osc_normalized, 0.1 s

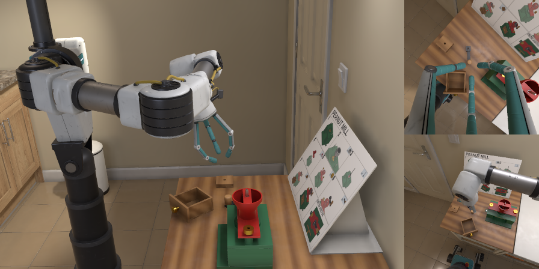R 449 -33 192, 29 11 -95, 18 -98 -6, 34, tips 0 -23 199, 20 11 200, -20 12 200. Camera 430 -1231 779, -2 92 -40, 100 0 -6

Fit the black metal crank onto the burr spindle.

[0.011, 0.006, -0.143, -0.033, 0.064, 0.002, 0.62, 0.000, 0.000, 0.000, 0.000, 0.000, 0.000, 0.000, 0.000, 0.000]
